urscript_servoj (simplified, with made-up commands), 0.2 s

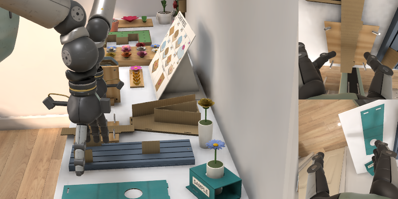R joints -36 135 21 115 -53 22 54, 475 -362 225, 0 0 -100, 0 100 0, 126, tips 0 -75 145, 23 74 147, 0 74 147, -23 74 147. L joints 95 36 -123 129 -64 -15 -79, 352 166 59, -1 1 -100, 20 -98 -1, 72, tips 0 51 145, 23 -102 129, 0 -39 141, -23 -103 129. Torso joints 753. Camera 776 -1331 771, -15 91 -39, 99 15 -3
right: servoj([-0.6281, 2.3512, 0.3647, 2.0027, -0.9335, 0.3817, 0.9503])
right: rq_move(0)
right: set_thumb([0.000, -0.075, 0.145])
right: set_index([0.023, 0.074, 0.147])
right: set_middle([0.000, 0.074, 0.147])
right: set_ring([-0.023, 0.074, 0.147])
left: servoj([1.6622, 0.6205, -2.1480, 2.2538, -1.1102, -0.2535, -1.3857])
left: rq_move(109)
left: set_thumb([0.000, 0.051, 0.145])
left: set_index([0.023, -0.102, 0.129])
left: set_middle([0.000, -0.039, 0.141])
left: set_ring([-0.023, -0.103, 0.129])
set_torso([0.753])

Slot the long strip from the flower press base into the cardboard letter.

left: servoj([1.6510, 0.6173, -2.1514, 2.2451, -1.1046, -0.2631, -1.3907])
left: rq_move(130)
left: set_thumb([0.000, 0.043, 0.140])
left: set_index([0.023, -0.103, 0.129])
left: set_middle([0.000, -0.035, 0.134])
